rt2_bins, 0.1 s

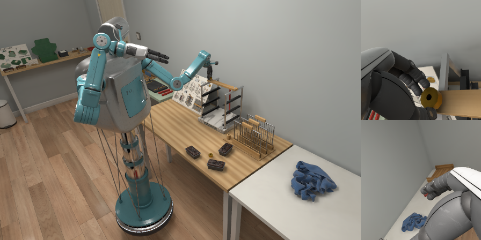R 418 -197 1549, 35 80 -49, 92 -39 1, 96, tips 15 -12 123, 21 106 124, 4 106 125. L 376 609 1129, 2 -1 -100, 19 -98 1, 28, tips 12 -25 124, 24 -69 125, 6 -67 125. Base. Camera 952 -1103 1871, -38 76 -52, 91 40 -8

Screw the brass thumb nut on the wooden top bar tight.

0 128 128 128 128 128 128 0 128 128 128 128 128 128 128 128 128 128 128 128 129 128 110 233 128 125 127 128 129 128 128 129 128 128 128 128
